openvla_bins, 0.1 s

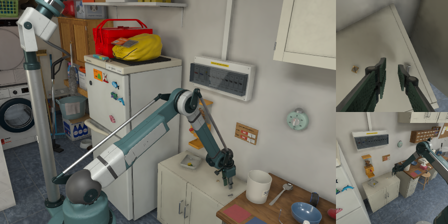R 439 521 1851, 18 81 56, 30 50 -81, 30. Camera 1845, 3 -93 -37

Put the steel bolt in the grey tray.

134 132 121 125 130 132 47
